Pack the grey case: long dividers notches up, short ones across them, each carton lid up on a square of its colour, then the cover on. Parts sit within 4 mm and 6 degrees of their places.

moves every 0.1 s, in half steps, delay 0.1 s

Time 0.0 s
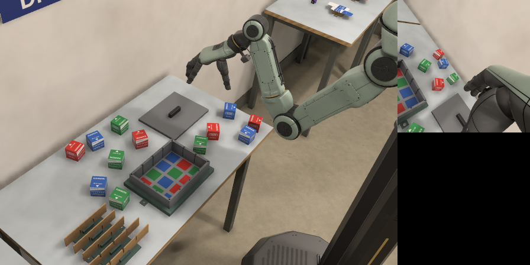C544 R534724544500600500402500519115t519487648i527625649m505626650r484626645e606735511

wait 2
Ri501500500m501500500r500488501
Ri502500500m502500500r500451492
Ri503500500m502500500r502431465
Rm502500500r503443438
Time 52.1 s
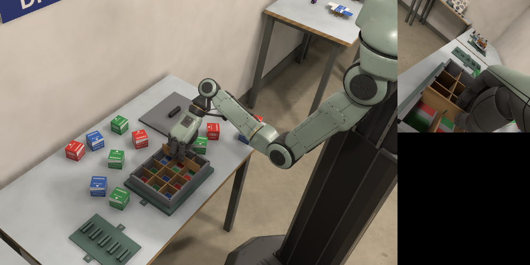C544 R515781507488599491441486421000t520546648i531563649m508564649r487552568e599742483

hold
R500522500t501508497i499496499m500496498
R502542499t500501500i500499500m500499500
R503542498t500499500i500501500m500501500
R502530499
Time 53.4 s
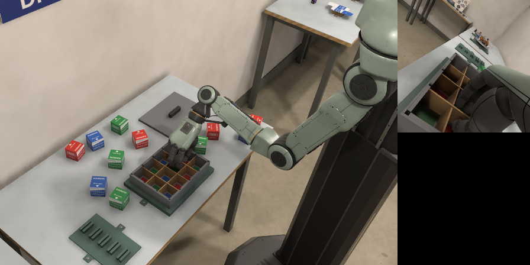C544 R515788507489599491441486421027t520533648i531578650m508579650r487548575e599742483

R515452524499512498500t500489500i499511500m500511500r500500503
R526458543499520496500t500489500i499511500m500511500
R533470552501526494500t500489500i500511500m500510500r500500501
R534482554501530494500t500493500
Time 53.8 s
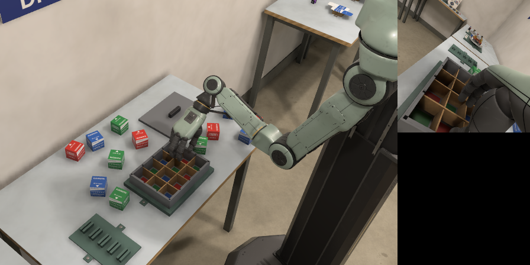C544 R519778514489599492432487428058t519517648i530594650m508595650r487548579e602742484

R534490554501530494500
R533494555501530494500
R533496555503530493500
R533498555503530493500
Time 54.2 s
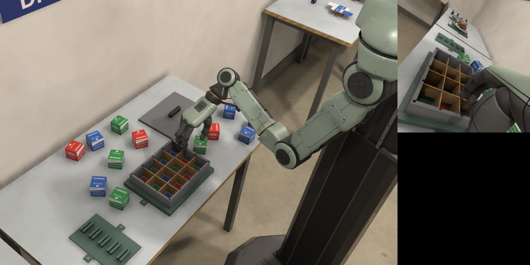C544 R527775526492600495417490446068t519512648i531600650m508599650r487548580e606743485

R534500554504530495500
R534502554504532495500
R534502554501530494500
R533502555503530493500
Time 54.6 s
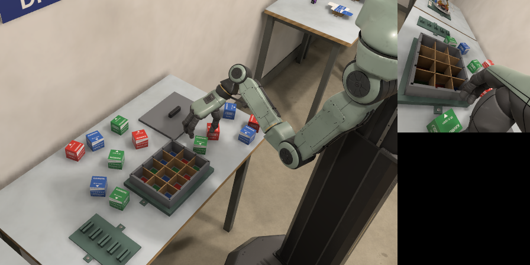C544 R534776537495600497407494464068t519512648i531600650m508599650r487548580e609744485

R531506556504530495500
R533510555504530495500
R533516552502524496500
R529520546502518496500
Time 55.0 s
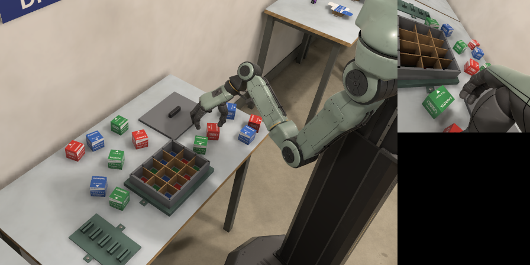C544 R542777551499600499401498489068t519512648i531600650m508599650r487548580e612744487

R520522530502510496500
R509520516502504499500
R504512505
hold
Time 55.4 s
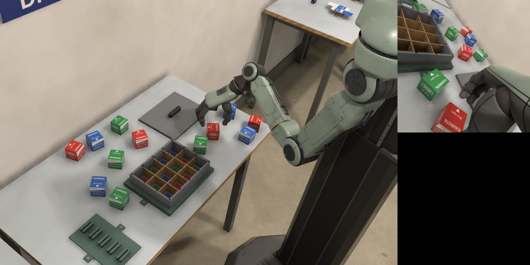C544 R546782557500600500400500496068t519512648i531600650m508599650r487548580e613743488

R500500500
hold
R500502500t500504500i500498500m500499500
R498510497t500507500i500495500m500495500
R498518494i500495500
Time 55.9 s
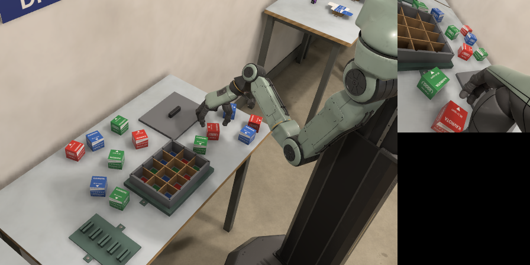C544 R546782557500600500400500496066t520514648i531598650m508599650r487548580e613744488

R499524496t500505500i500495500m500495500
R500528497500502500500t500504500i500495500m500495500
R500522500i500495500m500495500
R500516500t500503500i500495500m500495500
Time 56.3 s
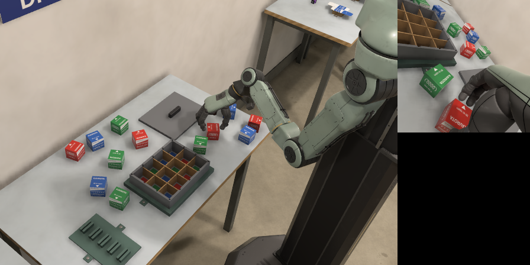C544 R546787556500600500400500496053t520520648i531592650m508592650r487548580e613744486

Rt500503500i500496500m500495500
Rt500499500i500496500m500495500
Rt500502500i499500500m500499500
Rt500507500i499499500r500500498
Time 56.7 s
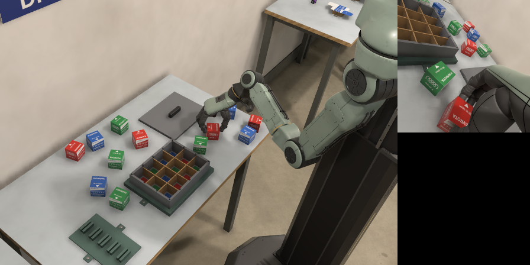C544 R546789556500600500400500497048t520520648i531587650m508587650r487548580e614744486

R500498500t501511499i500498500m500498499r500500496
R500486500i500496500
R499470498t500510499i500493499m500493499r500500496
R493446490500504500500r500500497
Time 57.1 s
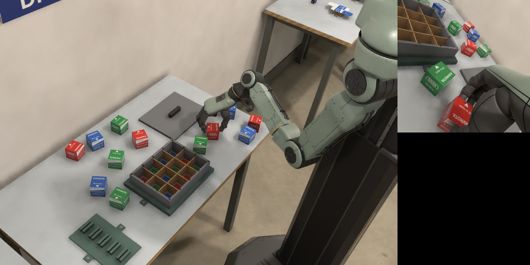C544 R546787556500600500400500497046t520523649i531588650m508588650r487548576e613744486

R488430479499512498500r500500497
R476430463499522496500t501511498r500501497
R462442448498530494500
R456460436497532492500r500501497
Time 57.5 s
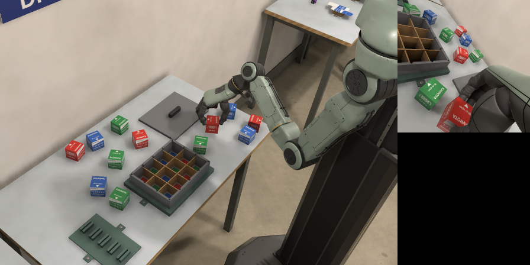C544 R542773550502600500400502509045t520523649i531587650m508587650r487549572e612745482

R452474431498532494500
R450486428496534495500r500501497
R450494428496534495500
R450500428498534494500
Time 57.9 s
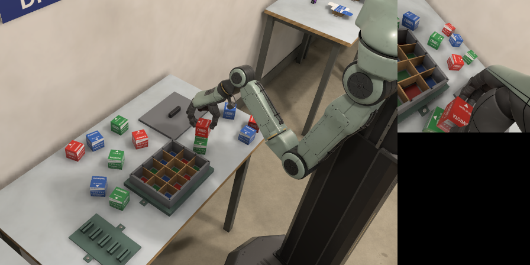C544 R531768535507600497406507534045t520523649i531587650m508587650r487550568e611746474

R449502426498532494500r500502499
R452504431498528497500
R457506437499522498500
R470508455499512498500
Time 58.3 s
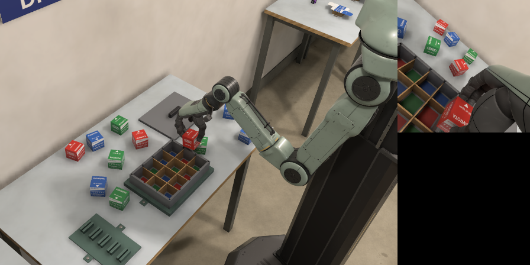C544 R520769519510599494417511555045t520523649i531587650m508587650r487552567e608747469

R480510473
R492506489
R498502497498500501500
hold
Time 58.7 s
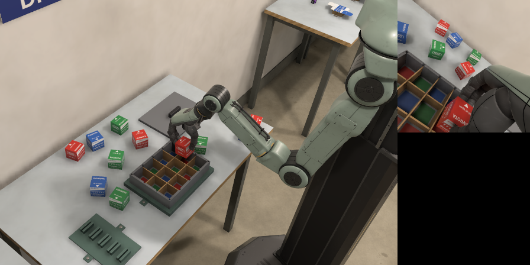C544 R517770514510599493419512558045t520523649i531587650m508587650r487552567e607747468

hold
R503508500503500500500
R504518499504502499500
R503520498
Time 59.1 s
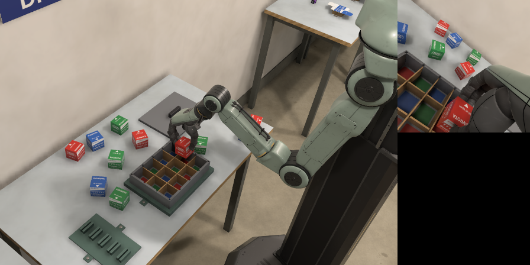C544 R517771514510599493419512558045t520523649i531587650m508587650r487552567e608747468

R500518500
R502518503
R505518506
R502514506
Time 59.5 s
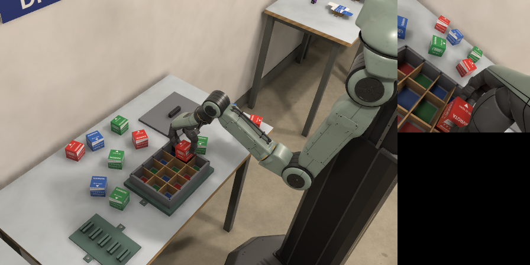C544 R517776514510599494420512559045t520523649i531587650m508587650r487552567e609747467

R498508504
R500506503502500503500
R502508499504500505500
R506512495507500510500
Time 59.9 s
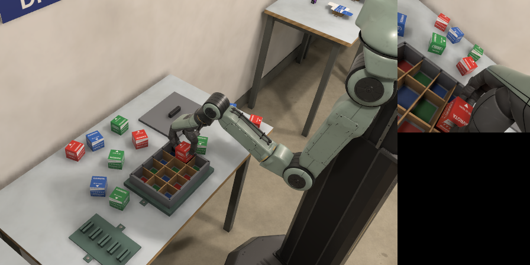C544 R517778515509600495420510559045t520523649i531587650m508587650r487552567e611748466

R509512491509500513500
R507506493507500510500
hold
hold
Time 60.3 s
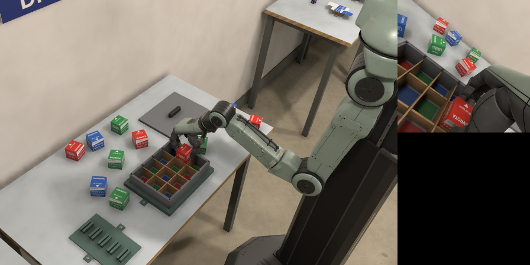C544 R518780514502600500419501559045t520523649i531587650m508587650r487552567e618749463

hold
hold
R502508499t501508499i499496499m500496498
R502516499502500503500t500503500i500499500m500499500
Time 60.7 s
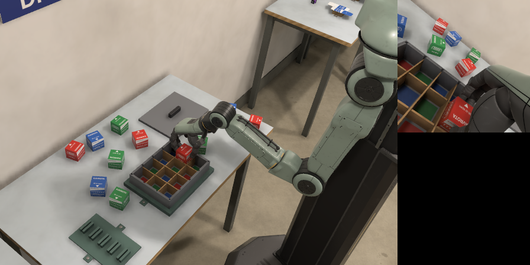C544 R518780514502600500419501559045t520523649i531587650m508587650r487552567e617749463

R500516500t500499500i500501500m500501500
R500514500
R500510500i500501500m500501500
Rt500499500i500501500m500501500
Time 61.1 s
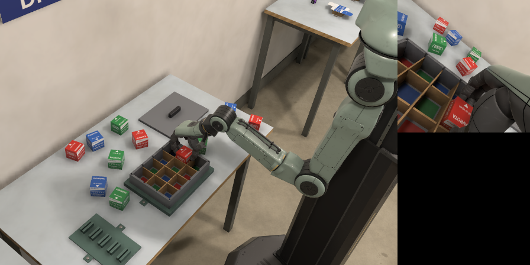C544 R518784514501600501419500559049t520521649i531588650m509588650r487552567e619749462

R502490499t500497500i500503500m500503500
R504476502t500493500i500507500m500508500r500498504
R514466522500504500500t500492500i500509500m500510500r500497507
R526466546500510500500i500508500r500497508
